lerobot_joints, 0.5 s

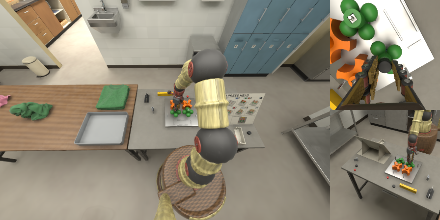R joints 16 12 37 98 0 33 125, 517 -135 922, 0 0 -100, -62 78 0, 29. Torso joints 260. Base. Camera 42 164 1739, 51 -20 -84, -37 -93 0
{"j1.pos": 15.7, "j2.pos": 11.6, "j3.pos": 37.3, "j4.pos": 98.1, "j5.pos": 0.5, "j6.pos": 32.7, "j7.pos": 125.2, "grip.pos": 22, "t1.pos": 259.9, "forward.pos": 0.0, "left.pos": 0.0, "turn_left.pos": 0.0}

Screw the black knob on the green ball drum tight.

{"j1.pos": 15.7, "j2.pos": 11.7, "j3.pos": 37.2, "j4.pos": 98.0, "j5.pos": 0.4, "j6.pos": 32.9, "j7.pos": 138.0, "grip.pos": 31, "t1.pos": 259.9, "forward.pos": 0.0, "left.pos": 0.0, "turn_left.pos": 0.0}
